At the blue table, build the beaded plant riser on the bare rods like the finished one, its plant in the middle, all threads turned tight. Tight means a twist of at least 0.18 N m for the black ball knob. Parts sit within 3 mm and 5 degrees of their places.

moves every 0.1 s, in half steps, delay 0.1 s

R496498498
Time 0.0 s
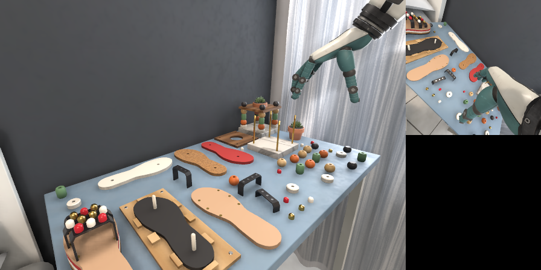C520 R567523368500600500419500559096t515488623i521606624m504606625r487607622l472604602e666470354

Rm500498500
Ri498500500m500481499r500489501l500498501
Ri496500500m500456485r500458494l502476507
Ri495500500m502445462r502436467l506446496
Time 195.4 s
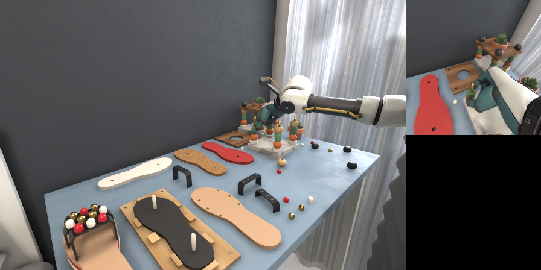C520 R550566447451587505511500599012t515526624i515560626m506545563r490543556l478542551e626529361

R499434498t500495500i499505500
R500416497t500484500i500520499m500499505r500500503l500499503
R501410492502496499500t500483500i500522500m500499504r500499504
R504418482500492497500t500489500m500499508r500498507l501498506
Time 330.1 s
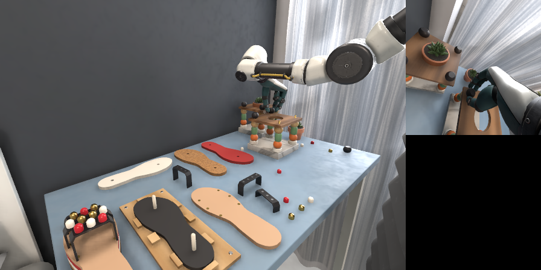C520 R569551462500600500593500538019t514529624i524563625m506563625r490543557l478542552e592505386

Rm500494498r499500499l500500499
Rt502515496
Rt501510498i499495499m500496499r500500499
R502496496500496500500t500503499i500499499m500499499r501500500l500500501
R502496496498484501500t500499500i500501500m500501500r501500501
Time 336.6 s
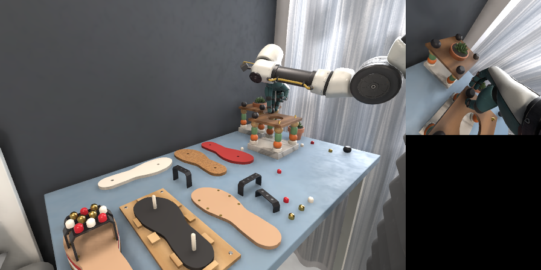C520 R570551462500600500553500585032t515523625i524570625m506570625r490542559l478540555e605516380

R500496497502450499500r500500503
Rr500500502
Rr500500502l500500502
hold
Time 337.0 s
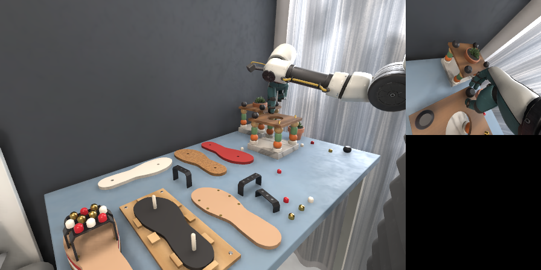C520 R570551462500600500524499597031t515523625i523570625m506570625r490541564l479539558e615520378

Rr500499501
R500496497r500499501
Rl501500500
hold
Rt500502500i501499500m500499500
Rt500506500i501495500m500495500
R499496498i500495500
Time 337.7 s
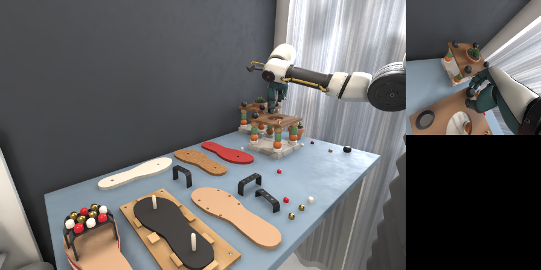C520 R569551462500600500525499597031t515523625i523570625m507570625r490540566l479539560e615520378

Rt500506500i500495500m500495500
Rt500501500i500495500m500495500
Ri500499500m500495500
Rt501509498i499496499m500497499
Rt502522493i498492497m499493496r500500497l500500498
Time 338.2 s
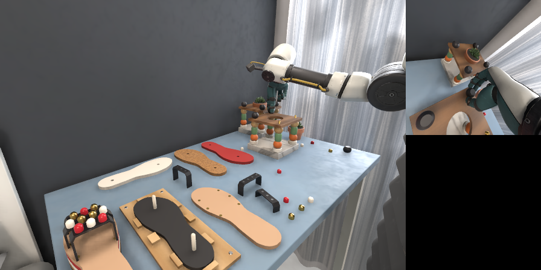C520 R569551462500600501525499597022t515527625i524564626m507563626r490540566l479539560e615520378

R499498496498506501500t503532487i498486495m499488493
R498498497500528500500t504532487i498485495m499487494r500500497l501500497
R499496498500554500500m499486494r500500497
R497496500500568500500l501501497
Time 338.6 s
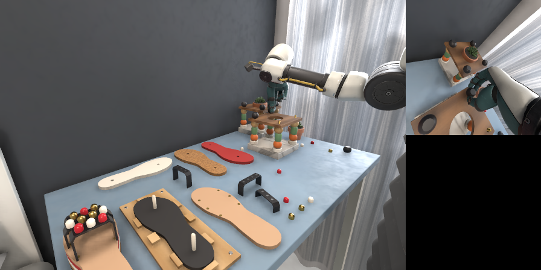C520 R569551462500600500537500593017t513531624i524563625m506563625r490540563l479539557e613520379

R497496500500568500500t506530488r500500497
R498496501500570500500m500486494r500500497l500500498
R500496500500568500500t508530488i497485495l500500498
R500496500500570500500r500501497l500500498
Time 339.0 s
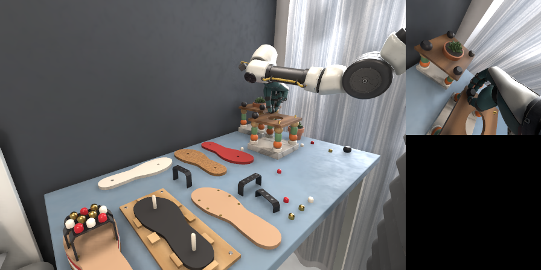C520 R569551462500600500572500569017t511531624i524563625m505562625r490540560l479540554e600513382

R500496500500562500500
R500496500500540500500t510530488l500501498
hold
Rt511531487r500501499
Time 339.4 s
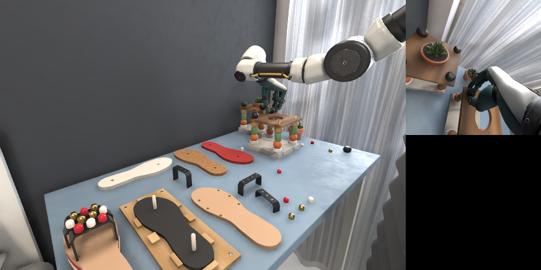C520 R569551463500600500594500534017t511531624i524562625m505563625r490541557l478541552e591504387

hold
hold
R502496499500496500500t507522493i498490497m500490496l500501500
R502498499500488500500t502507499i499497499m500497499l500501500
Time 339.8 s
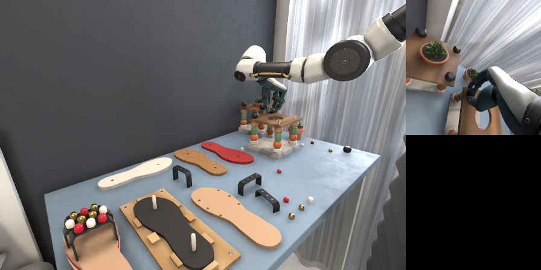C520 R569551463500600500594500534017t512531624i524562625m506563625r490542557l478541551e591503387

R500498497500460500500t499499500i500501500m500501500l500499500
R500498497501432502500t500497500i500503500m500503500l500499500
R500498497501414502500t500495500i500505500m500505500r500500501
R502498496500410500500t502494500i500507500m500507500r500498503l500500502
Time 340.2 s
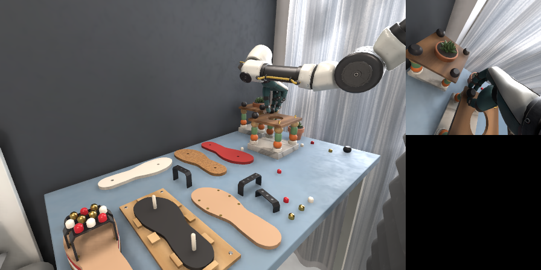C520 R569551463500600500578500563023t512528624i524565626m505565625r490542556l478541551e597510384

R502496496500410500500i500505500m501504500r500499506l501499505
R501496494501416502500t502499500i500502500l501499504
R501494494503446500500r500500503
Rt501501500r500500502l500500502
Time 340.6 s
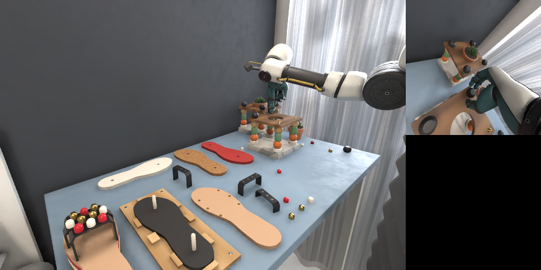C520 R569551462500600500528500596032t514523625i524570626m506570625r490540562l478540556e612519379

R499496498r500500502
R499498498500500500500r500500502
Rr500500502l500500502
Rr500500502
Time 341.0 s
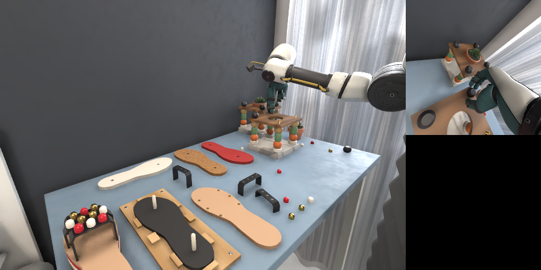C520 R569551462500600500524500597031t514524625i524570626m506570625r490540564l478540557e615520378

hold
Rl501500501
hold
Rt501506500i500494500m500495500
hold
Ri500494500m500495500
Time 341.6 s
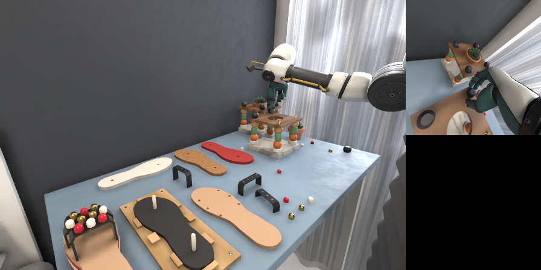C520 R569551462500600500524500597029t515525625i524569626m506569625r490540566l479540559e615520378

Rt500505500m500495500
Rt500499500i499499500m500495500
Rt500505499i499496499m500498499
Rt501517495i498490497m499493497r500500498l500500498
R500498497t502524492i498487496m499491495r500500497
Rl500500497
Ri498487496m500490496r500500497
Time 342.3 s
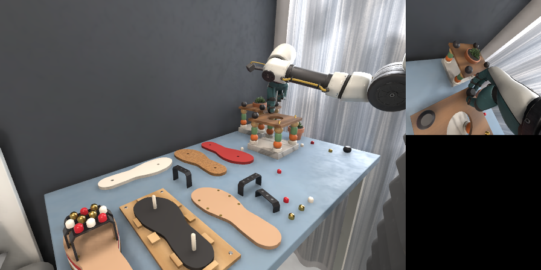C520 R569551462500600500524500597019t514530624i524564626m506563625r490540564l479540558e615520378

Rt503522492i498486496r500500497l501501498
Rt503523492r500500497l501501498
Rm500489496r500500497l500501498
R500496497500504500500t504525491i498486495r500500497l500500498
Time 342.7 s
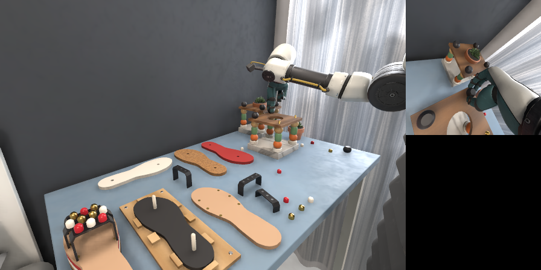C520 R569551462500600500524500597018t514530624i524563626m506563625r490540561l479541555e615520378

R499498498500528500500l500500498
R499498498500552500500t504526490i497486495m499489495r500501498l500501498
R497498500500566500500t505528489i497486495m499488495l500501498
R497498500500570500500t507531487i496484494m499486493r499501498
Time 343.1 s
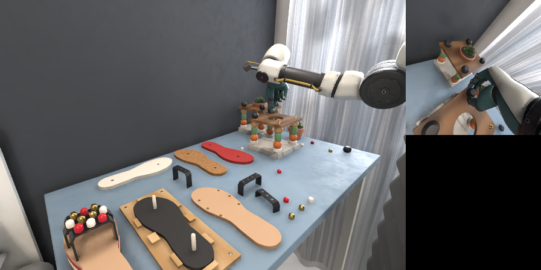C520 R569551462500600500547500589017t512530624i524562625m506563625r491541558l479541552e610519379

R499496498500570500500r499501499
R500496500500568500500t509531487
R502496499500568500500t510530487r500502499
R500496497500564500500
